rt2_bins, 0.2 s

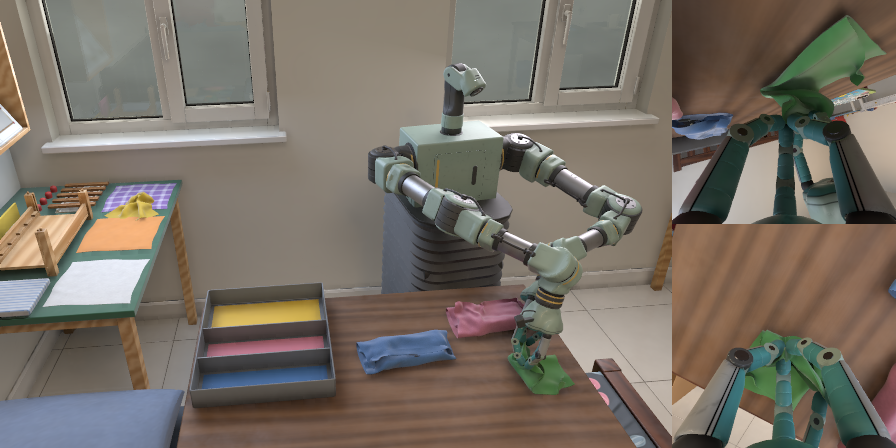R 677 -52 63, 16 -27 -95, -98 11 -19, 3, tips 0 -7 147, 8 6 147, -10 5 145. L 601 -22 67, 51 -61 -60, 66 73 -19, 3, tips 0 13 147, 7 -3 147, -8 -1 147. Base. Camera 1580 -696 973, -86 18 -47, 22 98 -2

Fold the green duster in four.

0 129 129 127 130 126 128 208 128 128 128 128 128 128 128 128 128 128 130 127 128 128 128 255 128 128 128 128 128 128 128 128 128 128 128 128
